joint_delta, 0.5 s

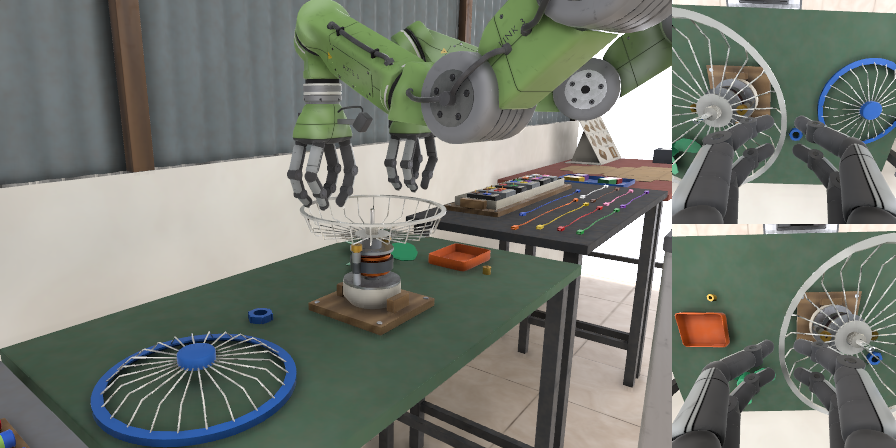R joints -14 -37 79 70 121 146 45, 407 -118 984, 0 0 -100, 0 100 0, 21, tips 18 -18 147, 18 19 147, -18 19 147, -18 -19 147. L joints -11 -34 73 76 115 153 37, 410 133 991, 1 0 -100, 0 100 0, 22, tips 18 19 147, 18 -19 147, -18 -19 146, -18 18 147. Torso joints 804. Base. Camera -148 732 1143, 65 -73 -23, -75 -66 -1

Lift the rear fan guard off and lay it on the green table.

R500498500502500500501501t500500500i500500500m500500500r500500500 L500507481504510491508499t500500500i500500500m500500500r500501500 B500500500
